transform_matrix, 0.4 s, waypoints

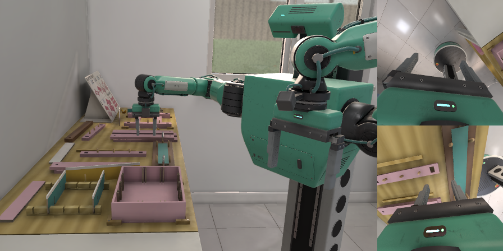R 243 -597 112, -1 1 -100, -83 55 1, 57. L 434 251 274, 0 0 -100, 0 -100 0, 110. Base. Camera 964 573 506, -61 -75 -25, -78 62 4
right matrix: -0.551 -0.835 -0.006 0.243 -0.835 0.551 0.007 -0.597 -0.003 0.009 -1.000 0.112; gripper: 0.057
left matrix: 1.000 0.002 -0.002 0.434 0.002 -1.000 0.000 0.251 -0.002 0.000 -1.000 0.274; gripper: 0.110
base: 0.000 0.000 0.000

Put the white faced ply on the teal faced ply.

right matrix: -0.552 -0.834 -0.002 0.354 -0.834 0.552 0.003 -0.696 -0.001 0.003 -1.000 0.112
left matrix: 1.000 0.002 0.000 0.433 0.002 -1.000 -0.001 0.251 0.000 0.001 -1.000 0.275
